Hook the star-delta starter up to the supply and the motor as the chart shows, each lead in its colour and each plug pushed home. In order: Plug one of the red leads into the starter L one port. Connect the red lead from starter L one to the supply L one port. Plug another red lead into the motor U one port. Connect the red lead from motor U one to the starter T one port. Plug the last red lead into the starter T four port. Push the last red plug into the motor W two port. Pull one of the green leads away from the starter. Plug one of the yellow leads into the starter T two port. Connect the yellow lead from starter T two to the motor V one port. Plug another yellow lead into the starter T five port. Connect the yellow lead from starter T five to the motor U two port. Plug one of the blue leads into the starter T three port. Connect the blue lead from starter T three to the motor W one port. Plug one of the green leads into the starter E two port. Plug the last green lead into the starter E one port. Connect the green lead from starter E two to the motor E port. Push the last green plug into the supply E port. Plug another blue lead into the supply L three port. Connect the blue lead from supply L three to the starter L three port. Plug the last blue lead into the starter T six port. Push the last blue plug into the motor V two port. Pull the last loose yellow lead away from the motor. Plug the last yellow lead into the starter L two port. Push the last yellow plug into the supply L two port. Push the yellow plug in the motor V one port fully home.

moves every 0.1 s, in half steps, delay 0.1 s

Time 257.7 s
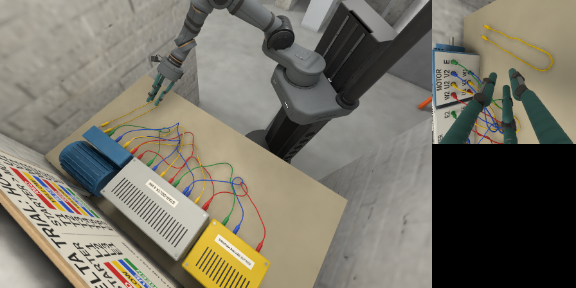C563 R430685401443568454473536589030e505586434

R503512503503502499500
hold
R500500500
hold
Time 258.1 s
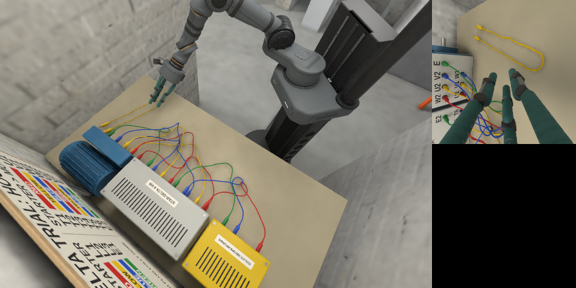C563 R431687401443569456474535590030e505586434

R496508507500500500488
R490522516
R485538520
R478550520
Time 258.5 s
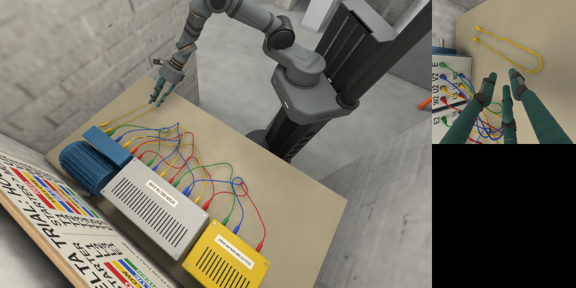C563 R429690404443569456474535590030e502591436

R481550513
R489542502499502502500
R495526496
R499512497
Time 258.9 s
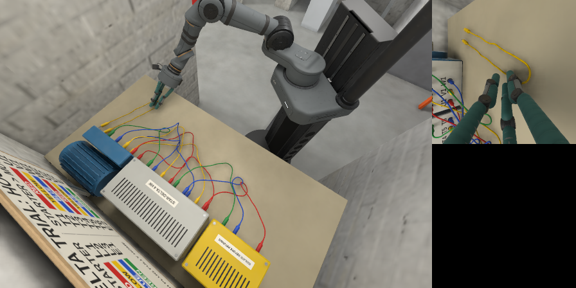C563 R426700406443569456474536590018e499598437

R498508499500500500482
R496510499
R496510501
hold
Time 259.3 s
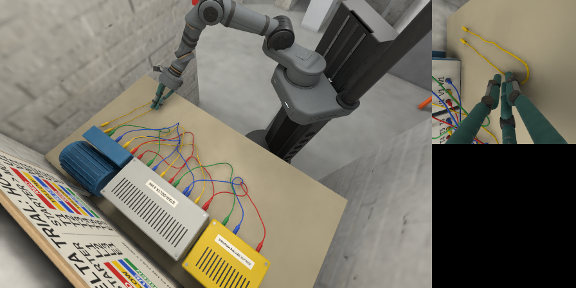C563 R426702405442569456474536590003e498600437

hold
hold
R508498507
R522492516
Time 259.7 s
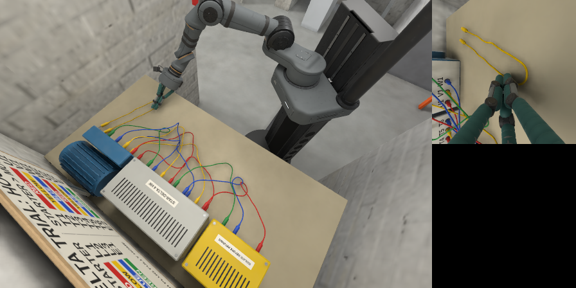C563 R426702405442569456474536590002e499600437

R539490528
R555492538
R560494541
R564500543
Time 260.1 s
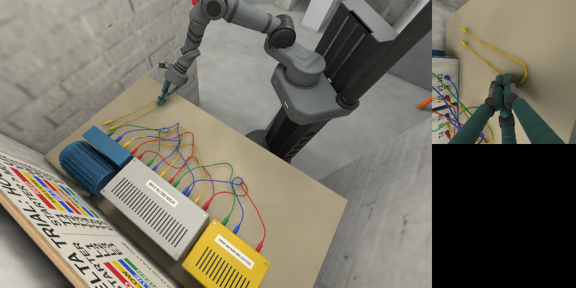C563 R436700412442569456474535590002e504595443

R562500542
R557500538
R545502530
R531506521
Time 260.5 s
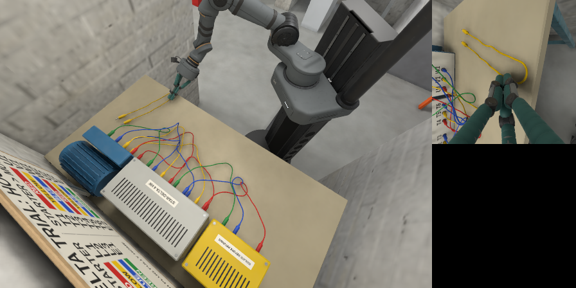C563 R448700422442568456474535590002e509593451

R515506511
R505502504
hold
hold
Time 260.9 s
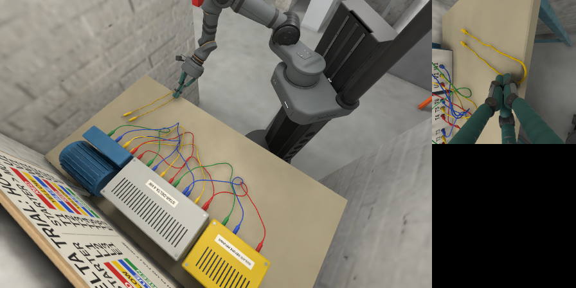C563 R452701424442569456474536590002e510593453

hold
R500500500500500500516
hold
hold
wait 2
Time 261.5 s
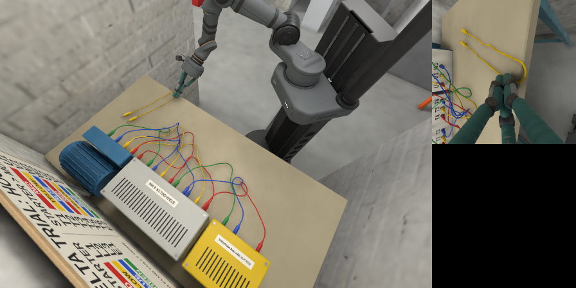C563 R452701424442569456474536590004e510593453

hold
hold
hold
R500498500
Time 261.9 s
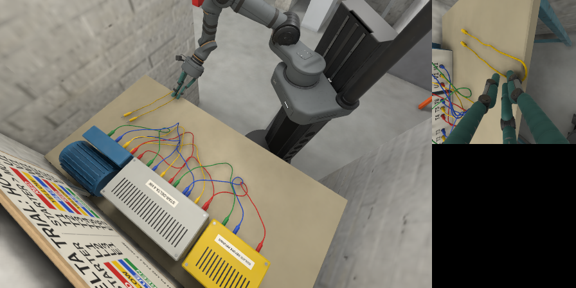C563 R452701424442569456474536590018e510593453

R503482503
R505464504
R505446504499500502500
R504434501496500505500
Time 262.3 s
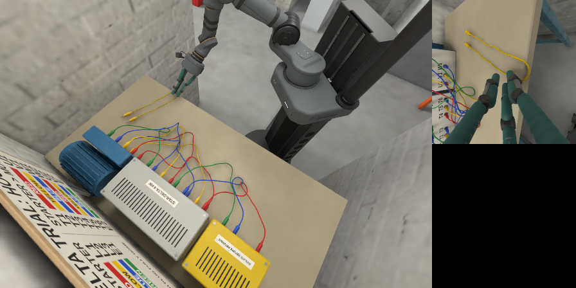C563 R452693424442568456474535590018e514587453

R496418494490500511500
R486406487483498518500
R475400479482498523500
R465402471481500525500
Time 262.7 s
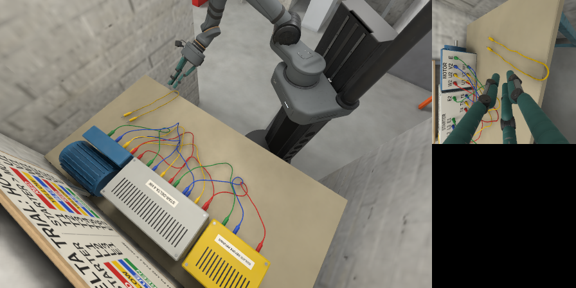C563 R451676423435558451470540587018e519580454

R449422457485500520500
R433446443490498511500
R421472433
R418490430
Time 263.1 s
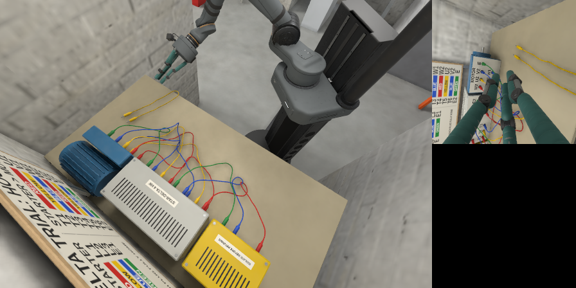C563 R439661412430546445464544582018e520576450

R419504432499500502500
R419514432
R423532436503502499500
R430550440506502494512
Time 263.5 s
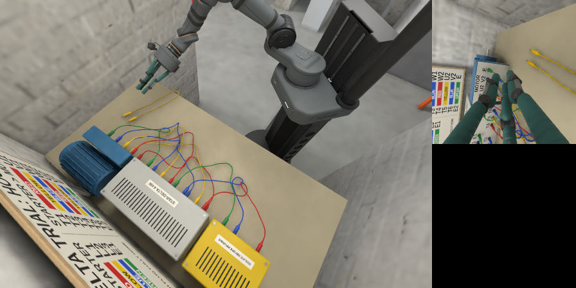C563 R419664395431546444464544582018e507584436

R442566453510500491500
R455570464510500489500
R470560477510502491500
R483544488506502494500
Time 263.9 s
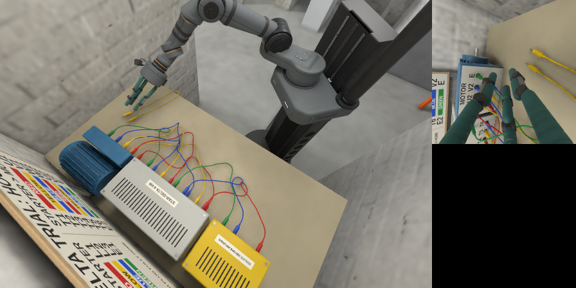C563 R409677386435555447466542584030e497594427

R493522496503502497500
hold
hold
R500502500
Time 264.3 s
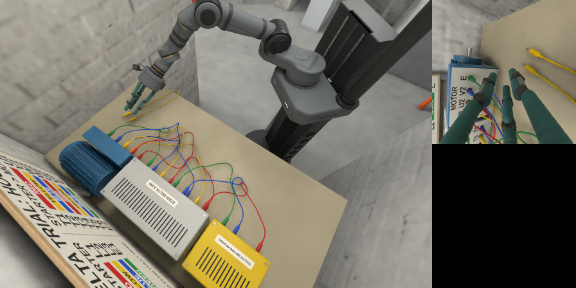C563 R408680386436556448467541585030e496596425

R497504501
R494516504
R490530509
R487548513500498500500
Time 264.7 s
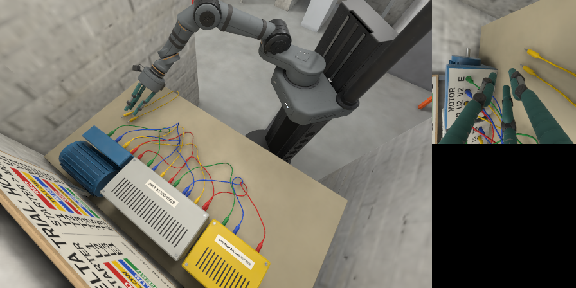C563 R407684387436557448467541585030e494599426

R485560514
R484562509
R487554502
R491542495
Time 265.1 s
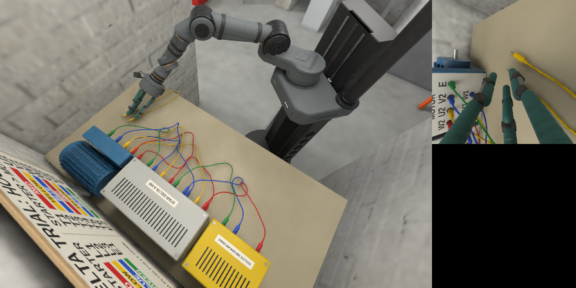C563 R404695388436557447466541585030e491608427

R495530496502500501493
R498518499
R500500500500500500500
hold
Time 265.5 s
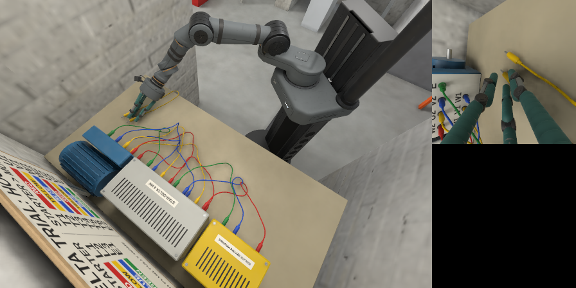C563 R403699388436557448466541585023e489614426

hold
hold
hold
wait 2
R498506499
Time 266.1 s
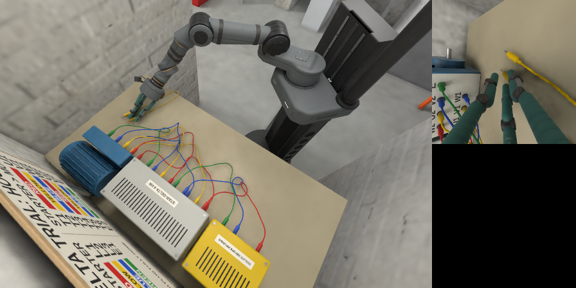C563 R403700388436557447466541585023e489614426

R498510499
R498508499
hold
hold
R500508500501500498490
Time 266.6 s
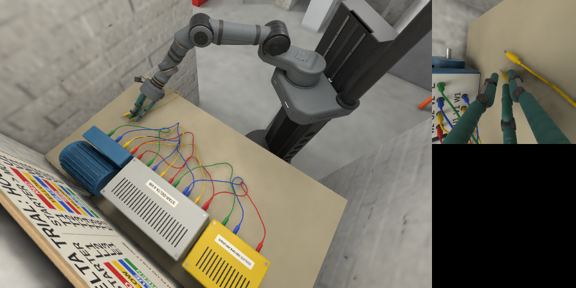C563 R403700388436556447466541585023e489615426

R500508500501500498490
R500508500500500500490
R501506498500500500482
hold
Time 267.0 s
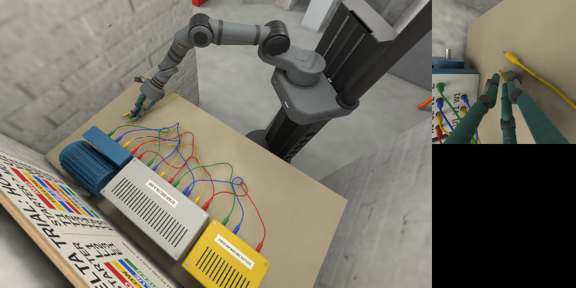C563 R403701388436556447466541585017e489615426

hold
hold
hold
hold
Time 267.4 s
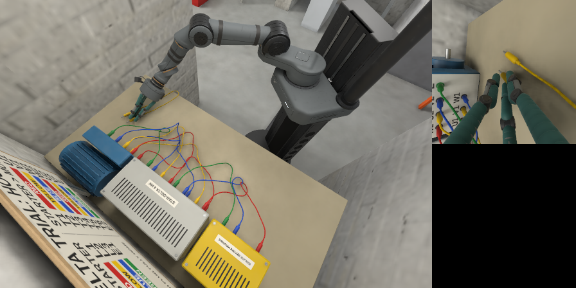C563 R403701388436556447466541585016e489615426

hold
R504486501
R508466503
R513440505
R518420502497498501500
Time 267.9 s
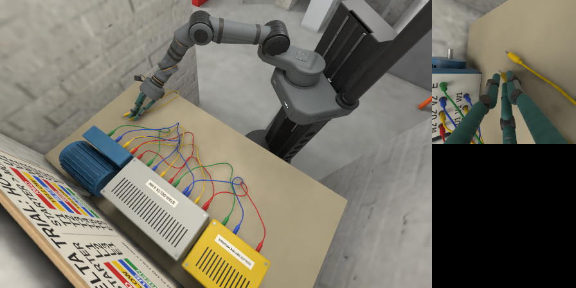C563 R404697388436557448466541585015e490612427

R520406492494496506500
R522400480490494509500
R524396472490492511500
R527396471487492513500
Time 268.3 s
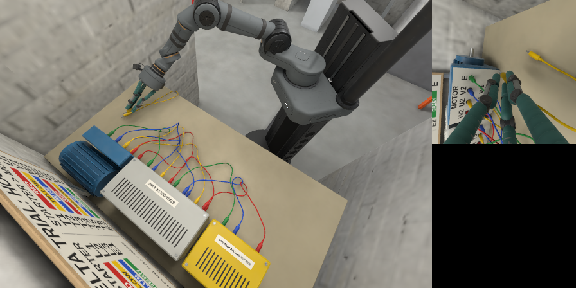C563 R409675386435551444462543582015e498593428

R534402463487492513500
R541412453487492513500
R554430440493492508500
R566452430499492502500
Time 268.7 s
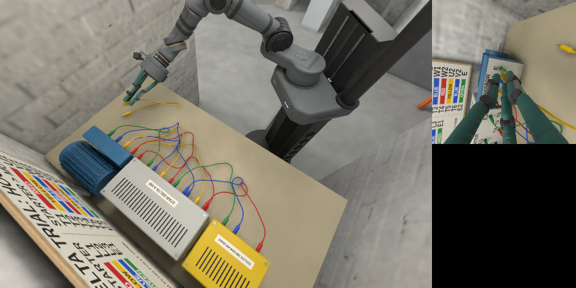C563 R417655377433540437455545577015e507580426

R571474423503492497500
R574490420503492497500
R576498420503494497500
R576500420503494497500
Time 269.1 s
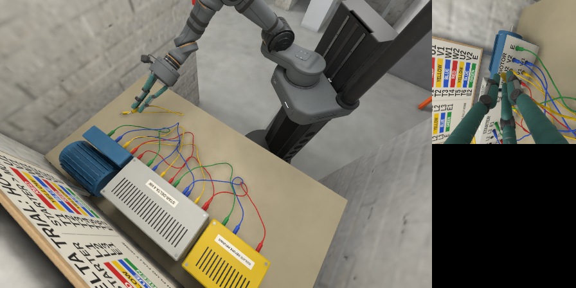C563 R431650363437541435452545575015e514574420

R576500420503494497500
R575502422503494497500
R576502420503492497500
R575500422503492497500
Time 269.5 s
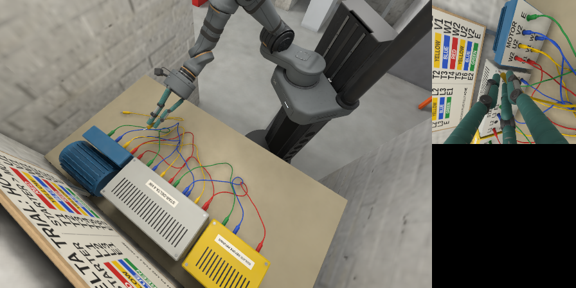C563 R450650344440545433449544574015e524568407

R576500420503494497500
R573500421503494497500
R576500420503494497500
R576500420503494497500
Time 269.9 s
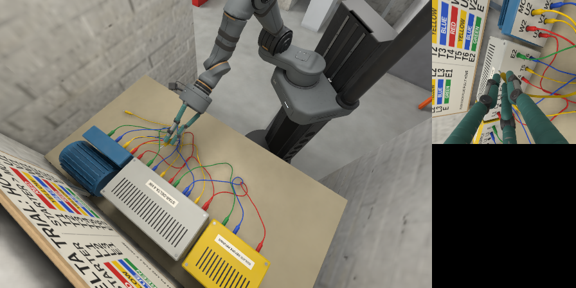C563 R466650326445547431447543573015e531565397

R573504423503494497500e532500456
R573510423503494497500
R565528427504494495500
R555552430506494496500
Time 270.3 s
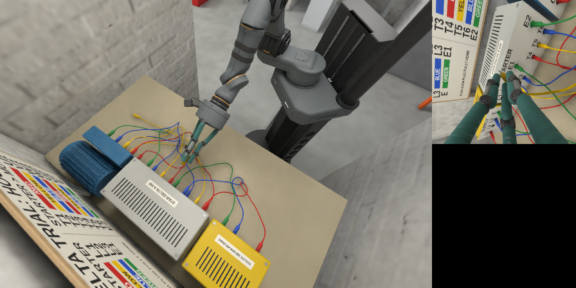C563 R483651309449550430445543572015e537565386

R540572440506494496500
R524580453506494496500
R513570467506496496500
R507554473503498497500
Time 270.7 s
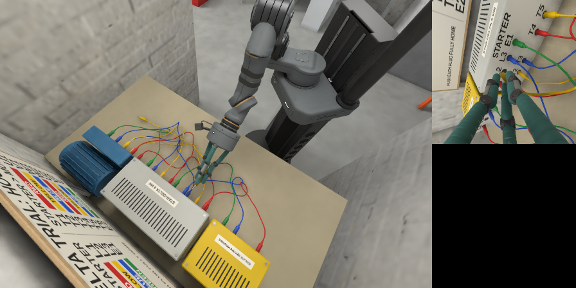C563 R490667297454556431443541571015e536575370

R498534476503498499500
R492518480
R492508491
R497502497
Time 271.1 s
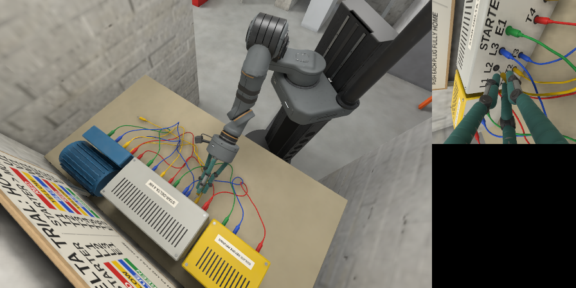C563 R490674292455557431443541571015e534579366

hold
hold
hold
R498500493
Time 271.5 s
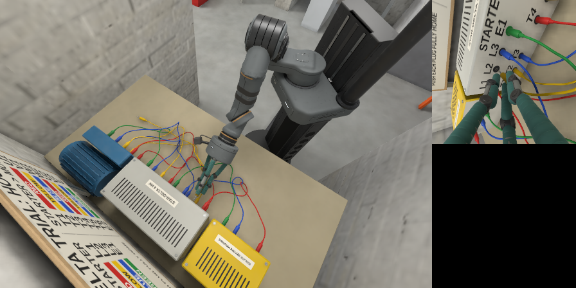C563 R490674292455557431443541571015e534579366

R496500488
R494500487
R491500489
R492498491
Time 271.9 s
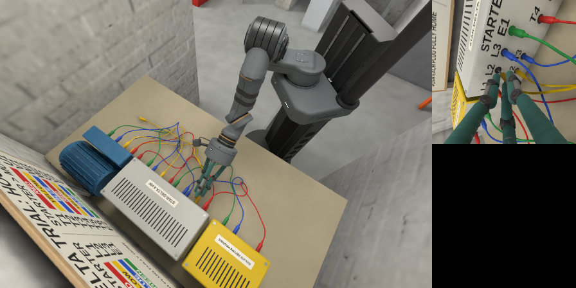C563 R489674289455557431443541571015e534579365

R494498492
R496500494
hold
hold
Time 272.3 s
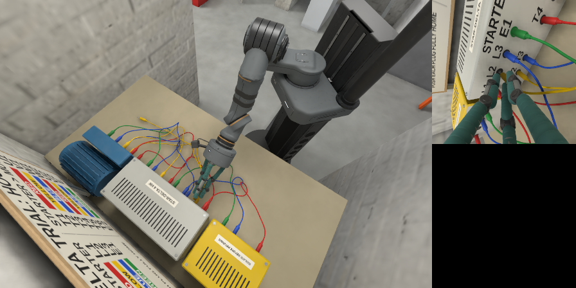C563 R488674288455557431443540571015e533580364

hold
hold
R496500494495500502500
R494498492492500506500
R493498489492500506500
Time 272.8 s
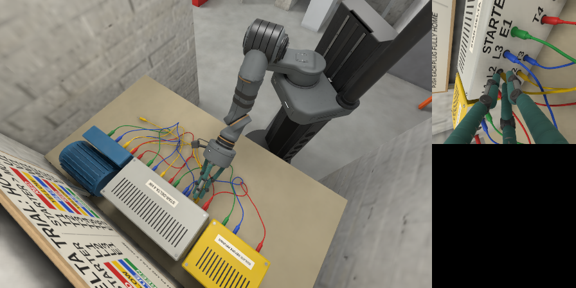C563 R487674288454555430442541570015e533581363

R491498489492500506500
R491496484
R486496478497500503500
R486496478497500503500
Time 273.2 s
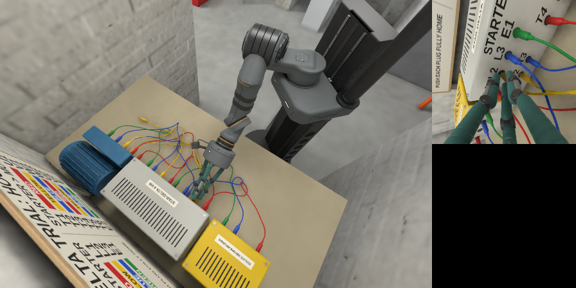C563 R486674286453552429441542569016e532583362

R491498484
R498498495
R501498503
hold
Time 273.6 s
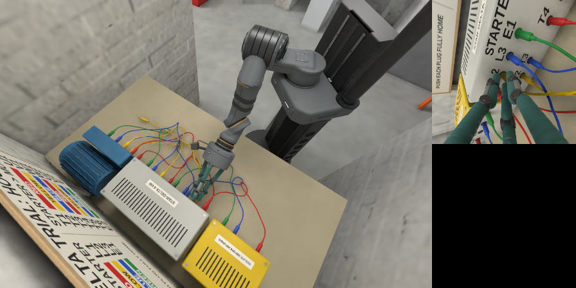C563 R486674286453551428441542569016e532583362

R501498503
hold
hold
R501498503500500500515
R501498503500500500508
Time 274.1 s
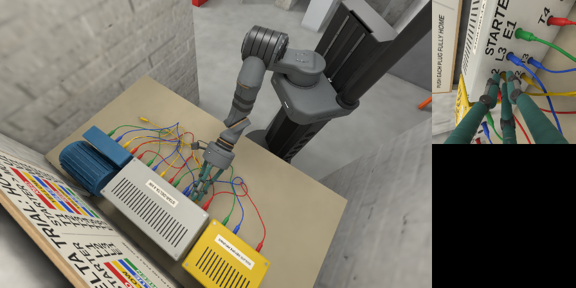C563 R486674286453551428441542569016e532583362

hold
hold
R503494503500500500506
R509480511
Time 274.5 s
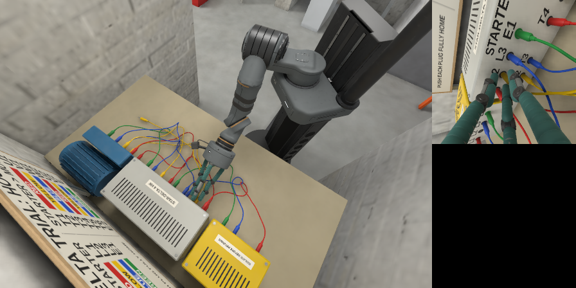C563 R486674286453551428441542569024e532583363

R512466525500502500500
R512456538500506500500
R505454553500514500500
R491452569500524500500
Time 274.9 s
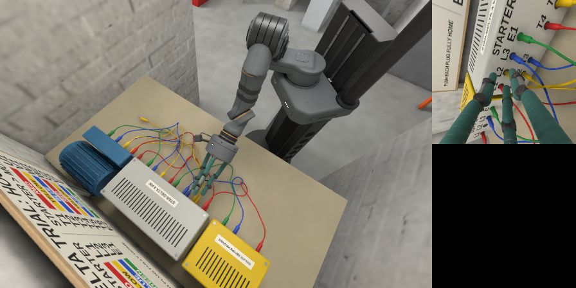C563 R489665293450550430443542571030e537574370

R470460581500530500500
R449478582500530500500
R431492580499532502500e492498529
R426498576499532504500
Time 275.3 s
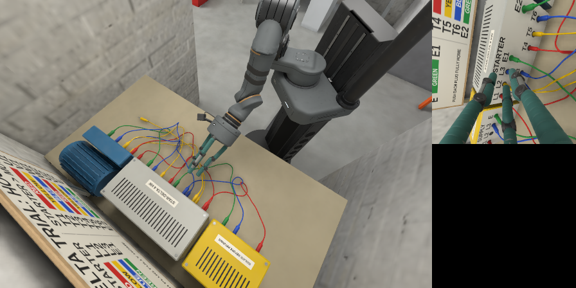C563 R481658310436550441459543581030e539569378

R426500576499530504500
R426500576499530504500
R425500578499532504500
R427500577499530502500
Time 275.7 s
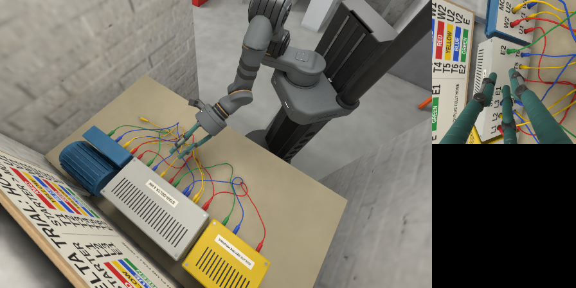C563 R464658327424548457478543587030e534570381

R427500577499530502500
R428500575499530504500
R428500575499530504500
R427500577499530504500
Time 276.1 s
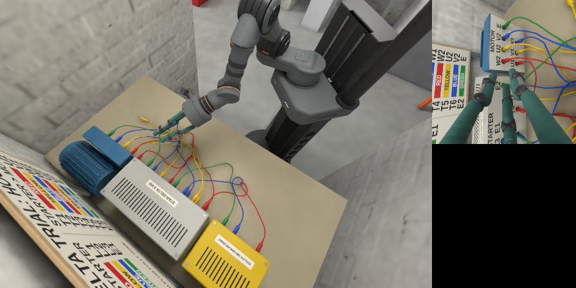C563 R450658342416547472495544590030e529572383

R427502577499532504500
R430504575499532504500
R434514570499532502500e465530503
R437528567498532499500e459538497
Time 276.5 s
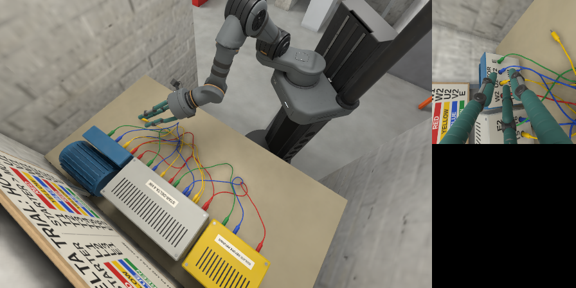C563 R432659361411544495517545588030e519577385

R445546564498532495500
R455560550499530491500
R467570540498530487500
R477576530498528487500
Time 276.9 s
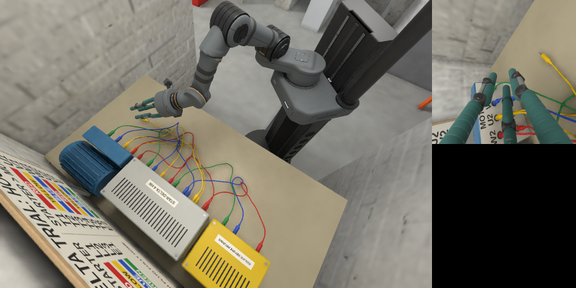C563 R421668373413548513537545581030e511583382

R484566522498520489500
R489552515499514491500
R495532509500510494500
R500512500
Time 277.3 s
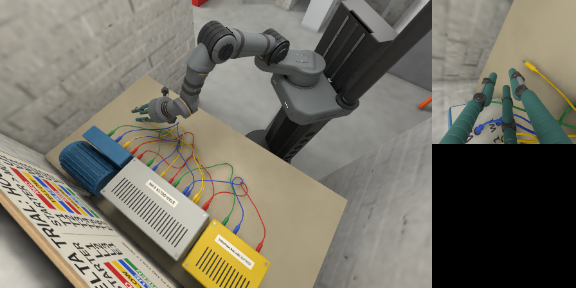C563 R417683379421556526554542573030e503593377

R501502498
hold
hold
R501512509
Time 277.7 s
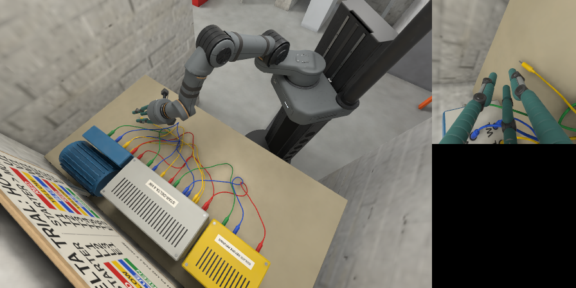C563 R417684379422557528556541572030e502594376

R505524516
R506538525498502499500
R503548528
R499550523
